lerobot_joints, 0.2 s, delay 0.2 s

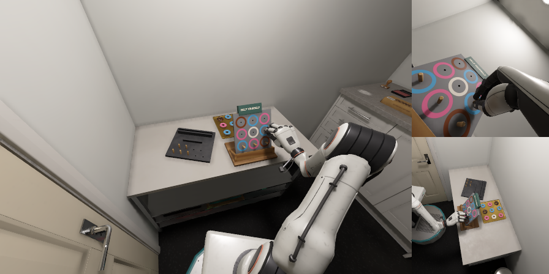R joints 32 46 106 -30 -100 42, 742 -123 174, 83 29 -48, 34 41 84, 0, tips 21 58 177, 34 77 178, 9 75 178, -14 59 85, -30 57 77. Torso joints 529. Base. Head 8 45. Camera 23 166 799, 71 10 -70, 13 -99 0
{"j1.pos": 32.1, "j2.pos": 45.8, "j3.pos": 105.7, "j4.pos": -30.5, "j5.pos": -100.0, "j6.pos": 41.7, "grip.pos": 0, "thumb_x.pos": 21.3, "thumb_y.pos": 57.7, "thumb_z.pos": 176.8, "index_x.pos": 33.6, "index_y.pos": 77.3, "index_z.pos": 178.1, "middle_x.pos": 8.6, "middle_y.pos": 75.4, "middle_z.pos": 178.0, "ring_x.pos": -14.1, "ring_y.pos": 58.7, "ring_z.pos": 85.1, "little_x.pos": -30.3, "little_y.pos": 57.0, "little_z.pos": 77.2, "t1.pos": 529.1, "forward.pos": 0.0, "left.pos": 0.0, "turn_left.pos": 0.0, "pan.pos": 7.7, "tilt.pos": 44.5}

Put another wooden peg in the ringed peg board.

{"j1.pos": 32.1, "j2.pos": 45.8, "j3.pos": 105.7, "j4.pos": -30.5, "j5.pos": -100.0, "j6.pos": 41.7, "grip.pos": 12, "thumb_x.pos": 21.3, "thumb_y.pos": 47.7, "thumb_z.pos": 176.5, "index_x.pos": 33.8, "index_y.pos": 86.0, "index_z.pos": 177.7, "middle_x.pos": 8.5, "middle_y.pos": 86.3, "middle_z.pos": 177.8, "ring_x.pos": -13.9, "ring_y.pos": 55.9, "ring_z.pos": 92.3, "little_x.pos": -30.4, "little_y.pos": 57.0, "little_z.pos": 82.5, "t1.pos": 529.1, "forward.pos": 0.1, "left.pos": 0.1, "turn_left.pos": 0.0, "pan.pos": 7.7, "tilt.pos": 44.5}
